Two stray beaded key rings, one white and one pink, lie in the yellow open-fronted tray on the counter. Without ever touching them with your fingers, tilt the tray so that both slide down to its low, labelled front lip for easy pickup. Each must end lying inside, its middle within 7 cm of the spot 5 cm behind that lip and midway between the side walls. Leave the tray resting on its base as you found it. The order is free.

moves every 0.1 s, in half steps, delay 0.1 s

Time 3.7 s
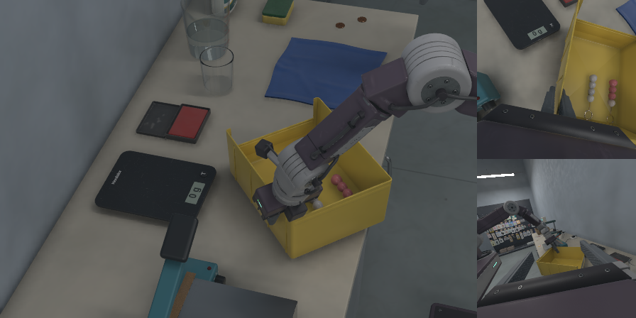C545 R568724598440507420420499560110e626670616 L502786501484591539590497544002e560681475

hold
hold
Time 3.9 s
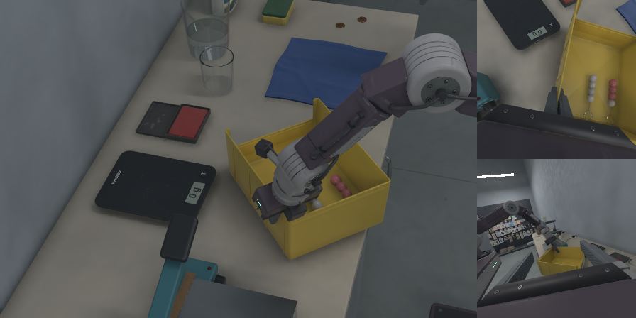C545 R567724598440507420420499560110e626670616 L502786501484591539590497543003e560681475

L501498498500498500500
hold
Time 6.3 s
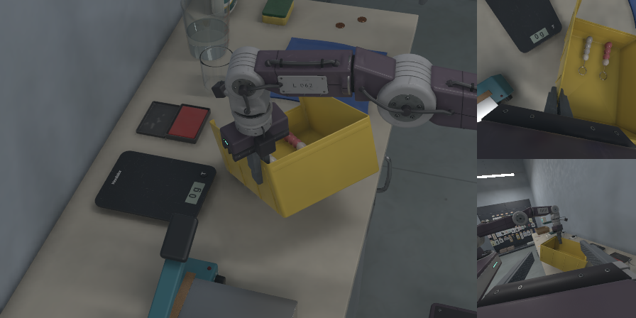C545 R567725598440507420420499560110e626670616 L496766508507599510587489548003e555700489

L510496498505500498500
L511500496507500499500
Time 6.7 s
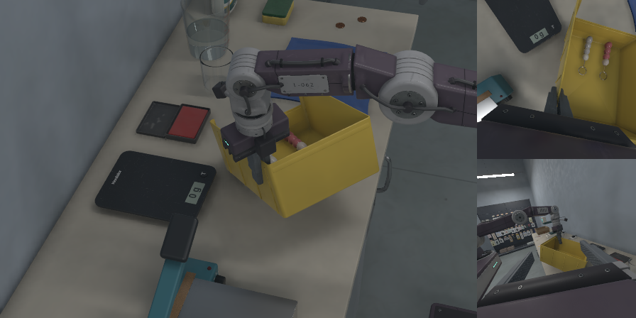C545 R567725598440507420420499560110e626670616 L497767508506599511587489548003e555697488

L517522486519502506500
L519528482520502509500
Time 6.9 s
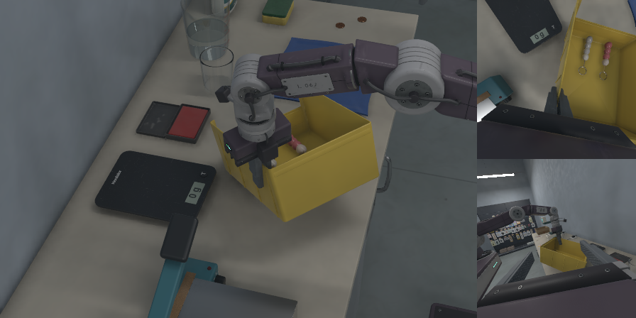C545 R567725598440507420420499560110e626670616 L497768508504599513588490547003e557690487

L520532480519502511500
L519536482520502509500
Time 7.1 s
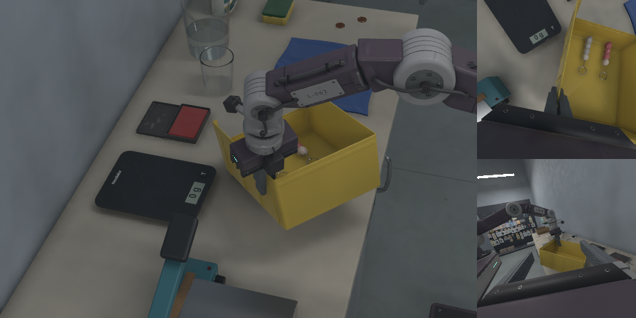C545 R567725598440507420420499560110e626670616 L498772506499598521589492546003e559684484

L516538483522500510500
L516540485521500512500
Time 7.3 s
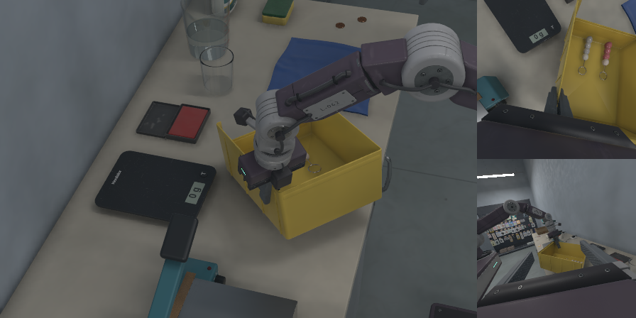C545 R567724598440507420420499560110e626670616 L500777504494596527589493545003e560681481

L515536487519500511500
L513528491515502507500
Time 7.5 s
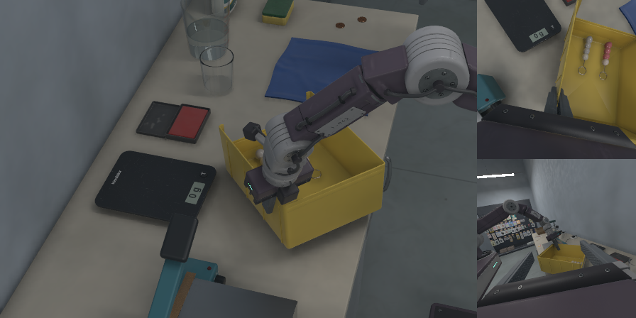C545 R567725598440507420420499560110e626670616 L501782503488593533589496545003e561680478

L510518493506502505540
L505508498503500503540
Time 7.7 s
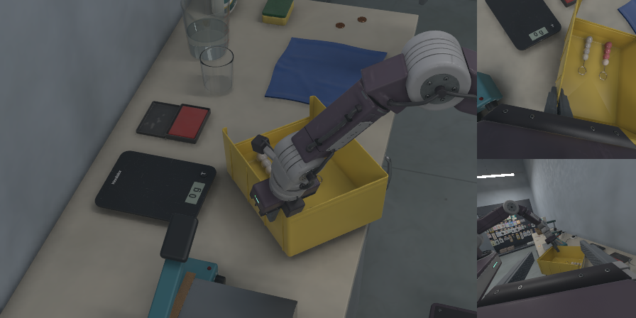C545 R567725598440507420420499560110e626670616 L502785501484591538590497544003e560681476

L503504499502500501540
L503502499500500500526
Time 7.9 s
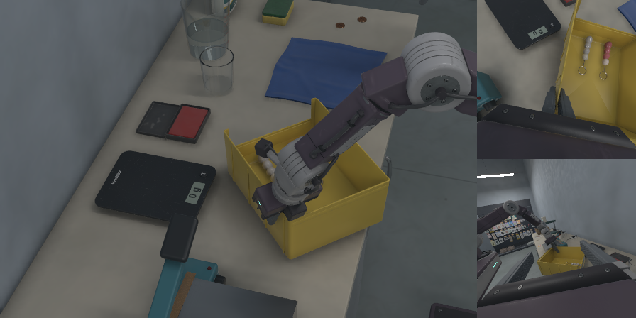C545 R567724598440507420420499560110e626670616 L502786501483591538590498544024e560681475

hold
hold
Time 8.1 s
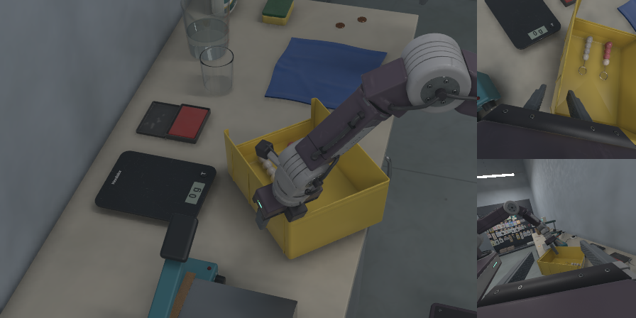C545 R567725598440507420420499560110e626670616 L502787501483591538590498544050e560681475

hold
hold
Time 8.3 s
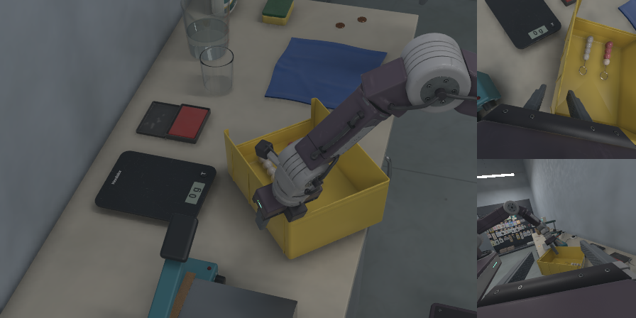C545 R567725598440507420420499560110e626670616 L502787501483591538590498544050e560681475

hold
hold
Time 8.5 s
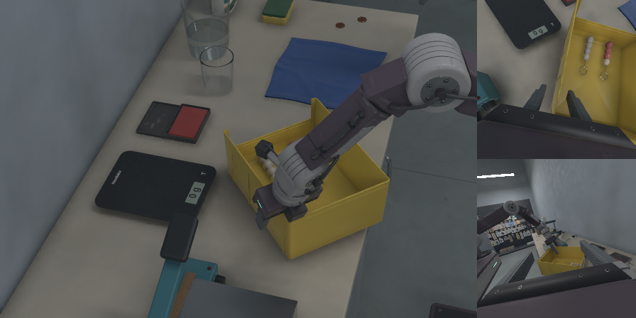C545 R567725598440507420420499560110e626670616 L502787501483591538590498544050e560681475

hold
L505474489
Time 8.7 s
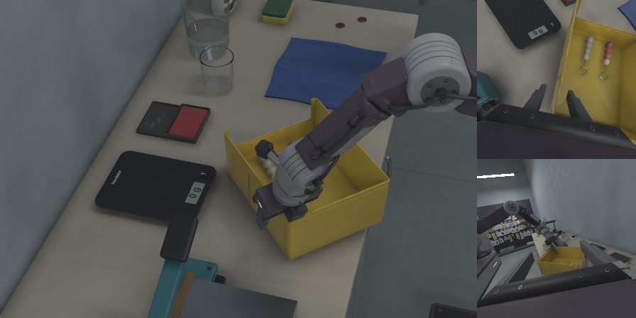C545 R567725598440507420420499560110e626670616 L502787501483591538590498544050e560681475

L511446476
L518420466
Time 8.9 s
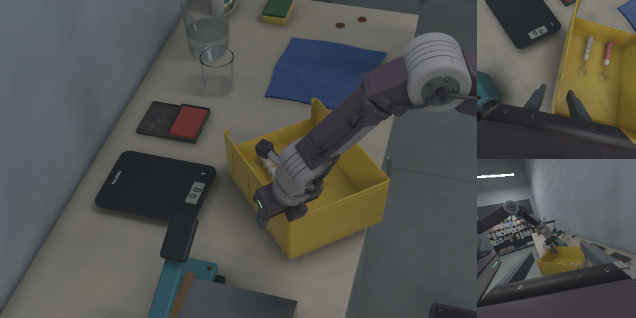C545 R567725598440507420420499560110e626670616 L502786501483591538590498544050e561680475

L520406461
L520400456501500498500
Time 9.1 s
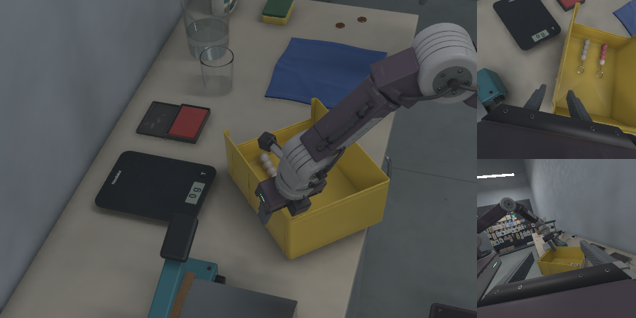C545 R567725598440507420420499560110e626670616 L504777497483591538590498544050e564674473

L520404456
L517416464
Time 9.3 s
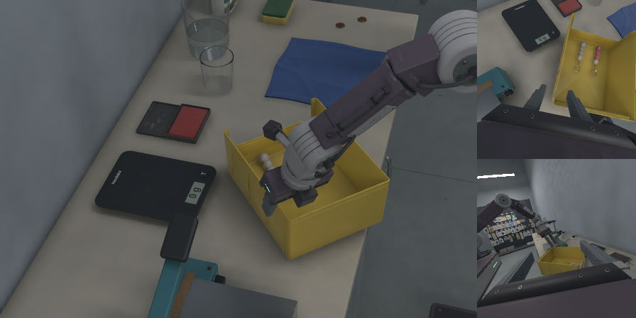C545 R568724598440507420420499560110e626670617 L506766493483591538590498544050e569667471

L513434471
L509462484
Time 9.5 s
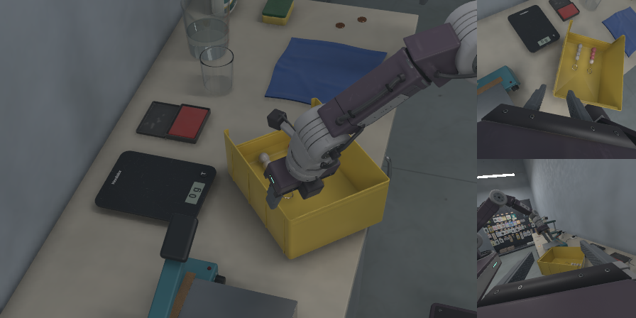C545 R568724598440507420420499560110e626670617 L507759489483591538590498544050e574663469

hold
hold
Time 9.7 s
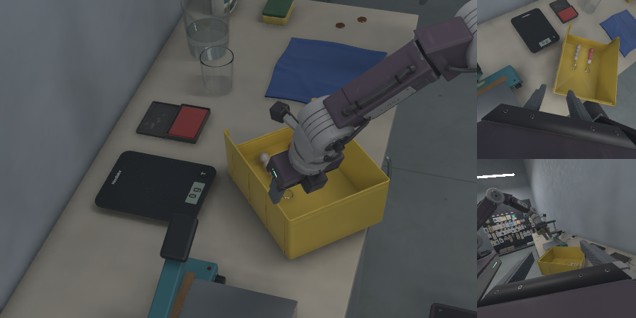C545 R567724598440507420420499560110e626670616 L508753487483591538590498544050e576661469

hold
hold
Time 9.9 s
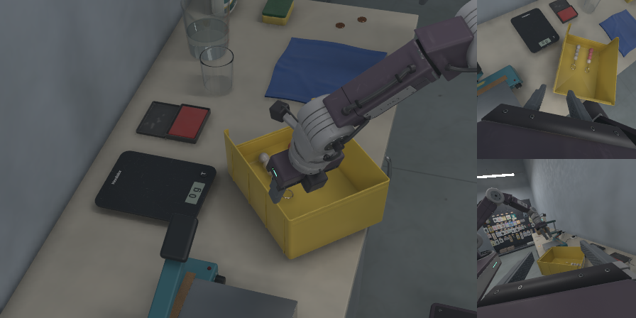C545 R567724598440507420420499560110e626670617 L508753487484591538590498544050e575661469

hold
hold
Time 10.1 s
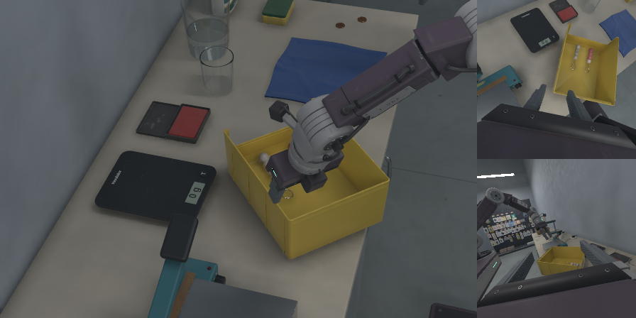C545 R567725598440507420420499560110e626670616 L508753487484591538590497544050e575661469

hold
L501498498
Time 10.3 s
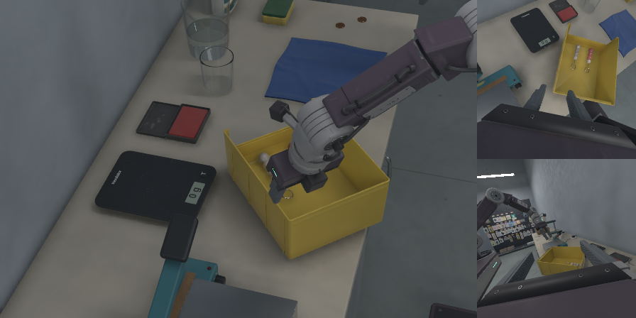C545 R567724598440507420420499560110e626670616 L508753487484591538590497544050e575661469

hold
hold
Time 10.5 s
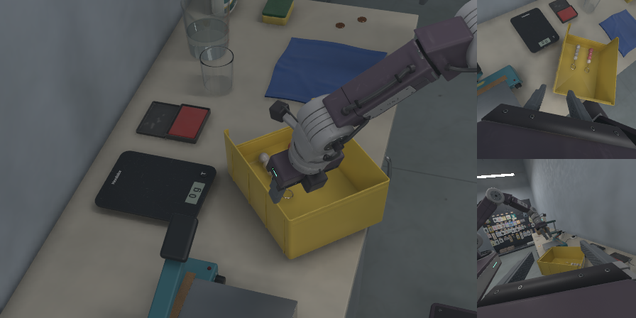C545 R567724598440507420420499560110e626670616 L508753487484591538590497544050e575661469

hold
hold
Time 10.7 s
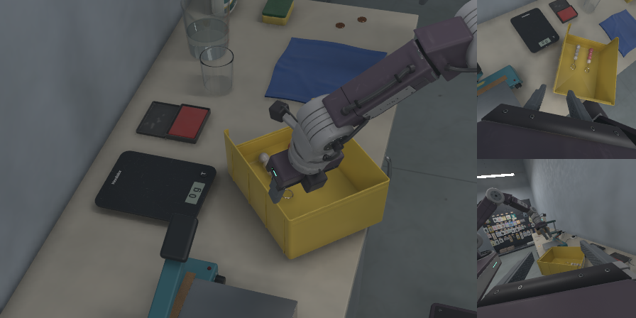C545 R567724598440507420420499560110e626670616 L508753487484591538590497544050e575661469

done
